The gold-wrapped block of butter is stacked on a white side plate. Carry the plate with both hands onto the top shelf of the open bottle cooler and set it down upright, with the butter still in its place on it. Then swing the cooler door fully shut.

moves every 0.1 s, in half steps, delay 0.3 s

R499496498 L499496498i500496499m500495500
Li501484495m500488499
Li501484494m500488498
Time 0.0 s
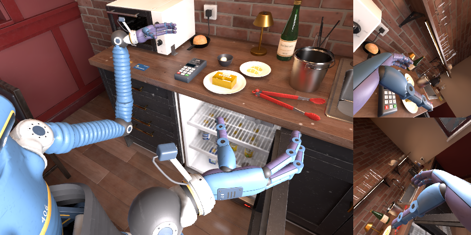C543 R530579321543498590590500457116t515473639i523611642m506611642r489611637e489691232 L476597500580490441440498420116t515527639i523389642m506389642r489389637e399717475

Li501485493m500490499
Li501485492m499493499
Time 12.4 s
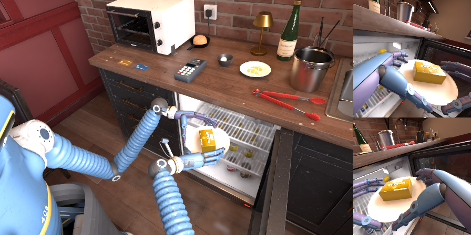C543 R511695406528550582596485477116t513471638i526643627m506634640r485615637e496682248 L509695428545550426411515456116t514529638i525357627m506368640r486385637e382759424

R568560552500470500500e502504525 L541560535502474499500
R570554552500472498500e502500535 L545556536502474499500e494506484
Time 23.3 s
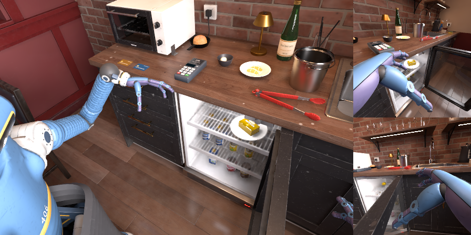C543 R576665306462552576570462560116t514473639i526643627m505650634r489610638e480612192 L458653444545568442414513450116t514527638i525357627m505350634r489391638e338715489

R404506540499510506500
R397506549498512508500
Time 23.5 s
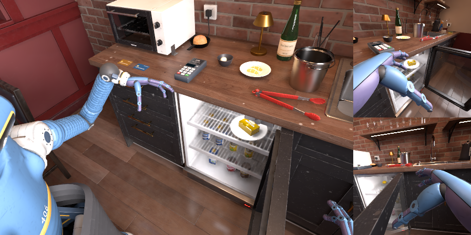C543 R572669307462552577571463560116t514473639i526643627m505650634r489610638e479613190 L458653444545568441414513450116t514527638i525357627m505350634r489391638e338715489

R396502553498514508500 L499496498
R399500558498516508500
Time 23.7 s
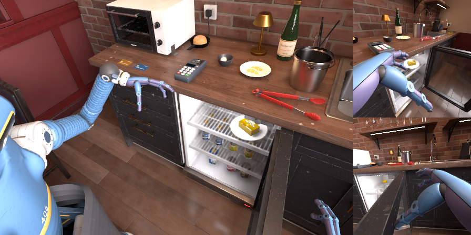C543 R562670311464553577573465558116t511474639i526643627m505650634r489610638e474612183 L458653444545568441414513450116t514527638i525357627m505350634r489391638e338715488

R402502562498516508500
R407502568498514508500 L498498500
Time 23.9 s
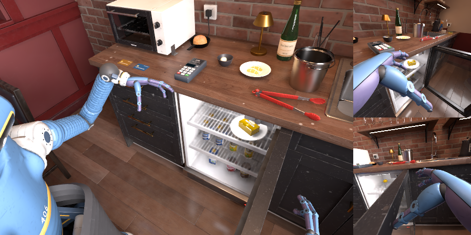C543 R551671317467552578577467555116t513473639i526643627m505650634r489610638e471612179 L458653444545568441415513450116t514527638i525357627m505350634r489391638e338715489

R410502573498514508500
R414502580498514508500
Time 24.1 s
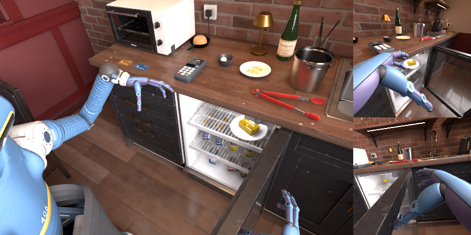C543 R541672323470552580581470550116t512474639i526643627m505650634r489610638e469614176 L458653444545568441414513450116t514527638i525357627m505350634r489391638e338715489

R419502585498514508500
R427502589498516508500
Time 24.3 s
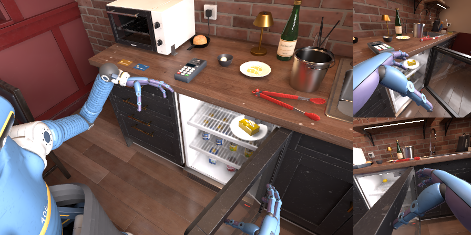C543 R532672331473552581584473546116t513474639i526643627m505650634r489610638e469619176 L458653444545568441414513450116t514527638i525357627m505350634r489391638e338715489

R432502590500516508500e545588550
R439502596500514508500
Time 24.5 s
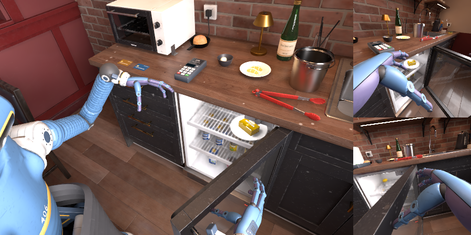C543 R523673340475552582587476542116t512474639i526643627m505650634r489610638e472626177 L458653444545568441414513450116t514527638i525357627m505350634r489391638e338715489

R445500600502512507500
R450502603502510507500e556566590
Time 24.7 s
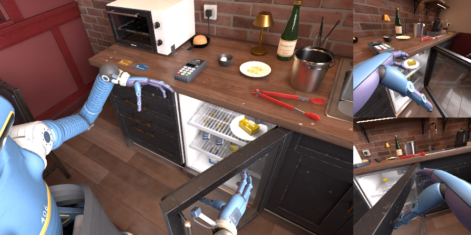C543 R516674350479553582590479537116t513474639i526643627m505650634r489610638e476635182 L458653444545568441414513450116t514527638i525357627m505350634r489391638e338715489

R455504606505510505500e556558600 L499496498
R462502610507508504500e553556612
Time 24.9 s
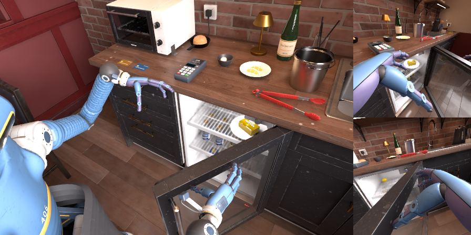C543 R510674360481552583593482533116t513474639i526643627m505650634r489610638e482641190 L458653444545568441414513450116t514527638i525357627m505350634r489391638e338715489

R468506612508504502500e546562614
R476508614508500502500m503498502e539562617
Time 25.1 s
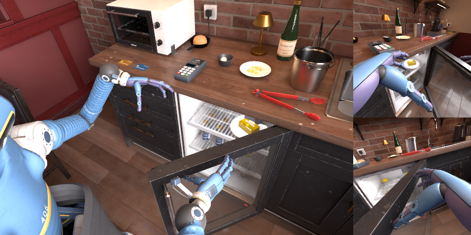C543 R505674371482551584594484530116t513473639i526643627m505650634r489610638e488647200 L458653444545568441414513450116t514527638i525357627m505350634r489391638e338715489

R481508617510498502500i498498502m505495505e532556619
R487510618510498502500i496497503m507493506e526550620
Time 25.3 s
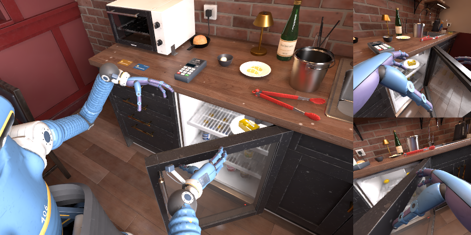C543 R501675382485549586595484526116t514473639i526644627m503652632r489610638e493653211 L458653444545568441414513450116t514527638i525357627m505350634r489391638e338715489

R494508618510498502500i496497503m506491507e520546618
R499504611508498502500i499500500m504489507e513540612
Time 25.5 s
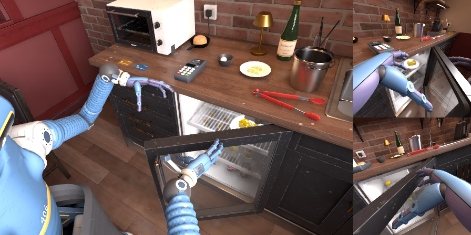C543 R499675394486546588596483524116t514473639i527644626m504653632r489610638e496659223 L458653444545568441414513450116t514527638i525357627m505350634r489391638e338715489

R504504600508498502500i502501499m499493504e508536601
R508500582506500499500i502502498m496501498e502530585
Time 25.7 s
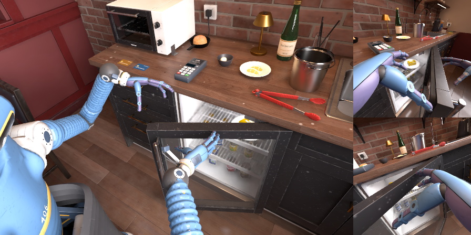C543 R498676407485543589596484524116t514473639i524642629m508650635r489610638e499664236 L458653444545568441414513450116t514527638i525357627m505350634r489391638e338715489

R510504566506502499500m496507495e499526570
R510500550i501501499e499520555
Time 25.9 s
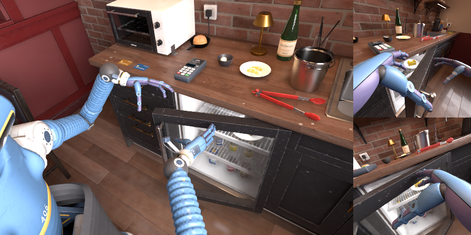C543 R498677419484541590596484524116t514473639i523641629m510643639r489610638e500667246 L458653444545568441414513450116t514527638i525357627m505350634r489391638e338714489

R507500537504500501500m499504498e498516543
R506498526m499502499
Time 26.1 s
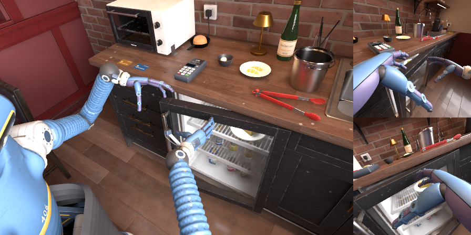C543 R500678427484539591596483524116t514473639i525642628m507644638r489610638e500669254 L458653444545568441414513450116t514527638i525357627m505350634r489391638e338714489

R506496518
R499498504
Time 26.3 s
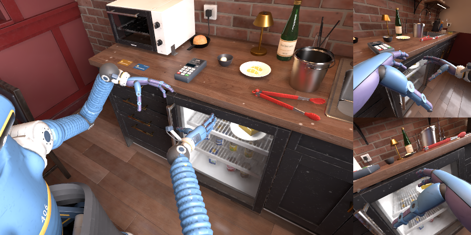C543 R501678432485538591596483523116t514473639i525643627m506648635r489610638e500670256 L458653444545568441414513450116t514527638i525357627m505350634r489391638e338714489

R491496487
R476496463
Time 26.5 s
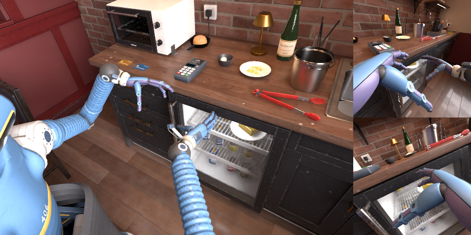C543 R502678435484537592596483523116t514473639i526643627m505650635r489610638e500671260 L458653444545568441414513450116t514527638i525357627m505350634r489391638e338714489

R461496443e495514455
R453496433e495512447
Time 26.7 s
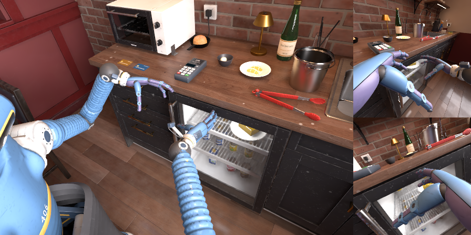C543 R501678436484537592596483523116t514473639i526643627m505650635r489610638e499671259 L458653444545568441414513450116t514527638i525357627m505350634r489391638e338714489

R455496433e493510445
R462498445e494508457
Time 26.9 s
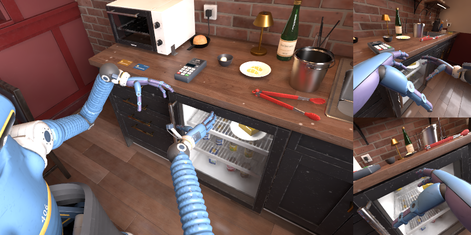C543 R498678431485537592596483523116t514473639i526643627m505650635r489610638e499673254 L458653444545568441414513450116t514527638i525357627m505350634r489391638e338714489

R474496463e497504472
R486498480e497504487
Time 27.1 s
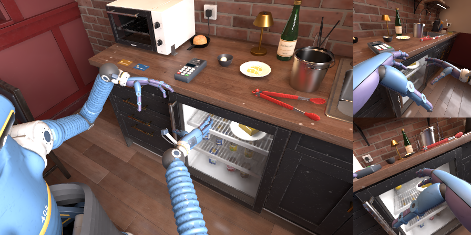C543 R493678424485536592596483523116t514473639i526643627m505650635r489610638e498674248 L458653444545568441414513450116t514527638i525357627m505350634r489391638e338715489

Re499502498
hold
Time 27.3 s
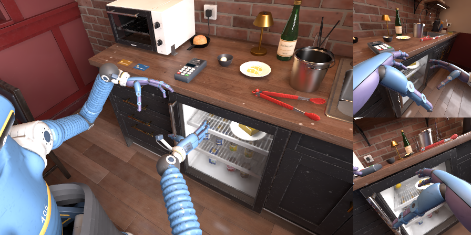C543 R490678419485536592596483522116t514473639i526643627m505650635r489610638e498674244 L458653444545568441415513450116t514527638i525357627m505350634r489391638e338715489

R499498498
hold
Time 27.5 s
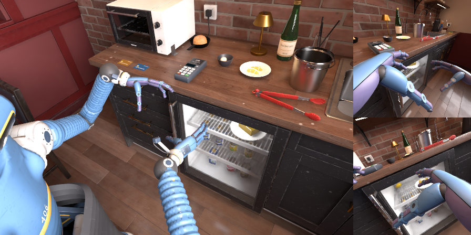C543 R489678417485537592596483523116t514473639i526643627m505650635r489610638e498674244 L458653444545568441414513450116t514527638i525357627m505350634r489391638e338714489

hold
hold
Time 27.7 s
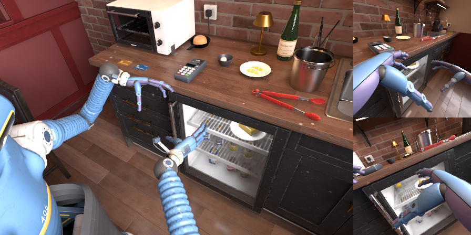C543 R489678417485537592596483523116t514473639i526643627m505650635r489610638e497674243 L458653444545568441414513450116t514527638i525357627m505350634r489391638e338715489

hold
hold
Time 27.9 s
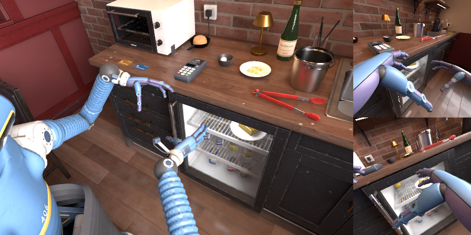C543 R489678417485537592596483523116t514473639i526643627m505650635r489610638e498674243 L458653444545568441414513450116t514527638i525357627m505350634r489391638e338715489

hold
hold
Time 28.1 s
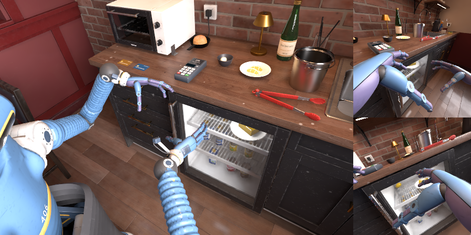C543 R489678417484537592596483523116t514473639i526643627m505650635r489610638e498674243 L458653444545568441414513450116t514527638i525357627m505350634r489391638e338715489

hold
hold
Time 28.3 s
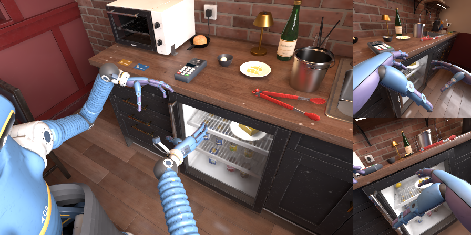C543 R489678417484537592596483523116t514473639i526643627m505650635r489610638e498674243 L458653444545568441414513450116t514527638i525357627m505350634r489391638e338715489

hold
hold
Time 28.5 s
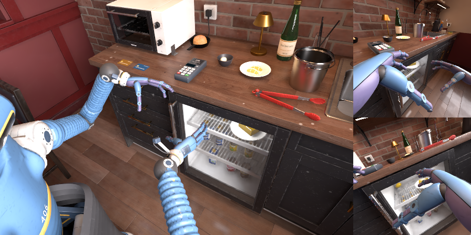C543 R489678417484537592596483523116t514473639i526643627m505650635r489610638e498674243 L458653444545568441414513450116t514527638i525357627m505350634r489391638e338715489

done
